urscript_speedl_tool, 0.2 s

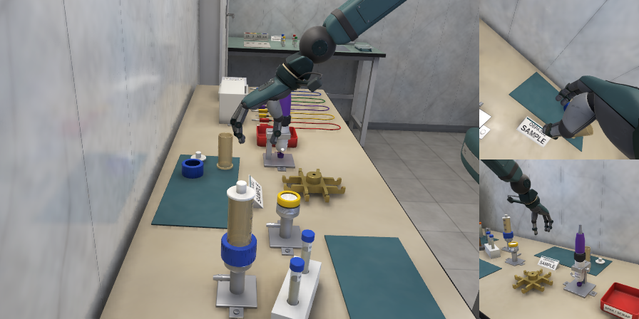R 53 342 877, 0 100 0, -100 0 5, 55, tips 15 12 124, 21 82 125, 4 82 125. Base. Camera 514, 2 41 91, 100 -4 0

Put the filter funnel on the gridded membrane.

speedl(in_tool([-0.217, 0.108, -0.010, 0.02, 0.02, 0.36]), a=5)
rq_move(108)
set_thumb([0.000, 0.000, 0.000])
set_index([0.000, 0.000, 0.000])
set_middle([0.000, 0.000, 0.000])
set_base([0.000, 0.000, 0.00])
